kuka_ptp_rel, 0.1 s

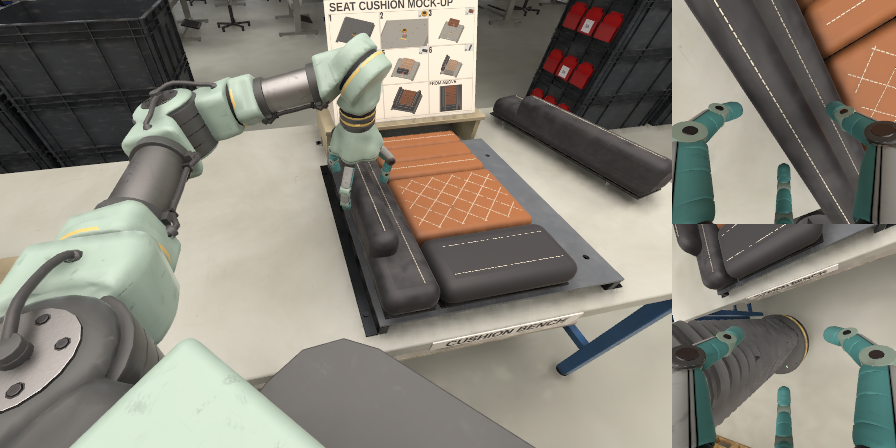R joints 92 66 -69 116 -96 106 -69, 402 -242 216, 0 47 -88, 0 -88 -47, 100, tips 0 -58 147, 50 29 147, -50 29 147. L joints 86 49 -74 102 -144 125 -39, 531 292 125, 15 7 -99, 70 -71 6, 104, tips 0 60 146, 51 -30 147, -52 -30 147. Torso joints 262. Base. Head 34 46. Camera 92 45 519, 58 39 -72, 56 -83 0

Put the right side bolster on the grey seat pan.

R: GRIP(99.9)
L: PTP_REL {A1 0.71, A2 -0.04, A3 -0.12, A4 -0.22, A5 0.20, A6 0.48, A7 -0.39}
L: GRIP(102.2)
L: SET_thumb({thumb_x 0.0, thumb_y -3.0, thumb_z -0.1})
L: SET_index({index_x -1.2, index_y 1.2, index_z 0.0})
L: SET_middle({middle_x 1.3, middle_y 1.2, middle_z 0.0})
